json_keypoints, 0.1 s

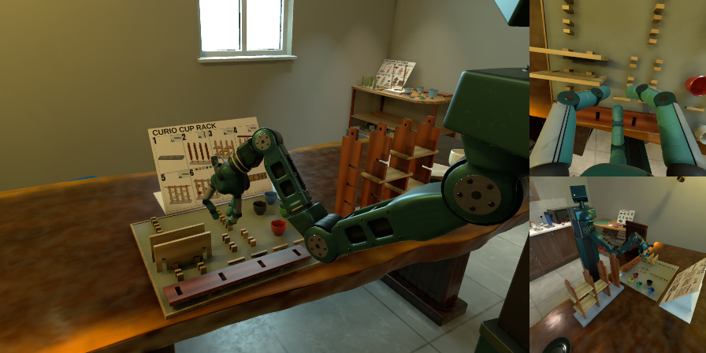R 516 346 132, 17 14 -98, -15 -97 -16, 28, tips 0 -22 152, 19 11 153, -19 11 152. Base. Camera -318 462 605, 89 -24 -39, -25 -97 2
{"arm": {"points": [495.6, 330.0, 248.9, 519.6, 369.6, 135.7, 512.4, 323.1, 127.9], "thumb": [0.0, -22.0, 152.1], "index": [19.5, 11.2, 152.6], "middle": [-19.0, 11.0, 152.2]}, "base": [0.0, 0.0, 0.000]}

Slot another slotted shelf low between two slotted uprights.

{"arm": {"points": [502.5, 391.0, 255.9, 518.8, 422.6, 138.8, 508.8, 375.7, 134.6], "thumb": [0.0, -22.1, 152.1], "index": [19.7, 11.5, 152.7], "middle": [-19.5, 10.8, 152.3]}, "base": [0.2, 0.0, 0.000]}
